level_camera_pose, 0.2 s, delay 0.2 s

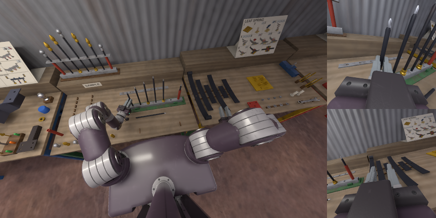R 416 672 375, -4 0 100, 100 -1 4, 32. L -278 762 503, 31 -1 95, 95 1 -31, 11. Base. Camera 907, 0 87 48, 100 0 0
R604668344496500600600499504032 L430691376531499595595501469011 B500500500

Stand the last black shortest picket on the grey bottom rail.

L431691375531500595595501469032
